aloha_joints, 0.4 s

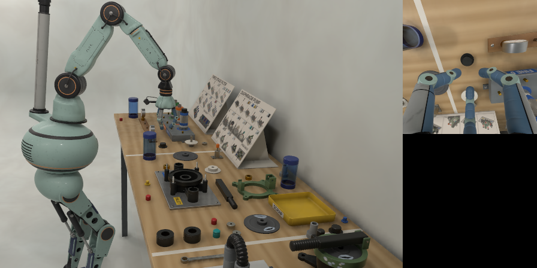R joints 44 20 117 8 39 -74, 300 -292 107, -1 2 -100, 91 41 0, 39, tips 0 -27 146, 24 14 147, -24 14 146. Torso joints 289. Base. Camera -852 -1690 641, 68 67 -30, 72 -70 5
[0.759, 0.356, 2.034, 0.146, 0.683, -1.290, 0.27, 0.000, -0.027, 0.146, 0.024, 0.014, 0.147, -0.024, 0.014, 0.146, 0.289, 0.000, 0.000, 0.000]

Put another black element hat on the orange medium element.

[0.767, 0.429, 2.074, 0.157, 0.565, -1.303, 0.28, 0.000, -0.027, 0.146, 0.024, 0.015, 0.147, -0.024, 0.014, 0.146, 0.289, 0.000, 0.000, 0.000]
